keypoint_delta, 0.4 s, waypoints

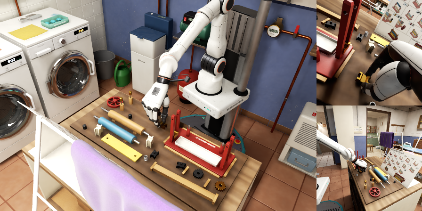R 34 874 925, 14 98 -11, -61 0 -80, 6, tips 22 47 176, 22 85 178, 9 63 95, -14 58 84, -30 58 76. Base. Camera 909, 2 64 77, 100 -2 0

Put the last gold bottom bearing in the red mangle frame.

R502460497496499495503499505t501516496i502484495m500501495r500502495l500502496 B500500500
